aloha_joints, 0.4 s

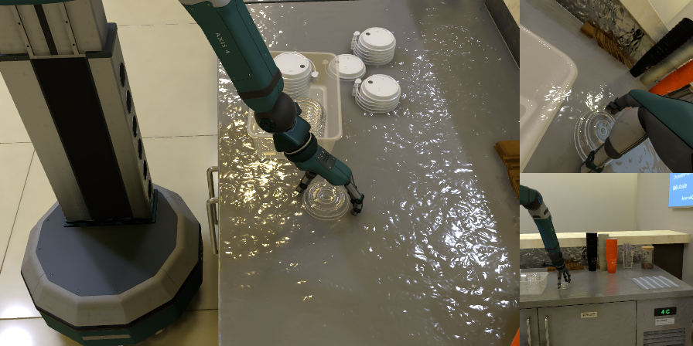R joints -65 89 64 -9 0, 325 594 15, 0 -1 -100, 43 90 -1, 96, tips 15 -12 123, 21 105 124, 4 106 125. Torso joints 866. Camera 1030 424 925, -65 3 -76, 5 100 0
[-1.128, 1.546, 1.113, -0.157, 0.003, 1.00, 0.015, -0.012, 0.123, 0.021, 0.105, 0.124, 0.004, 0.106, 0.125, 0.866]

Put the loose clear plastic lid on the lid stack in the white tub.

[-1.128, 1.565, 1.093, -0.159, 0.003, 0.77, 0.015, -0.004, 0.125, 0.021, 0.098, 0.126, 0.004, 0.095, 0.125, 0.866]
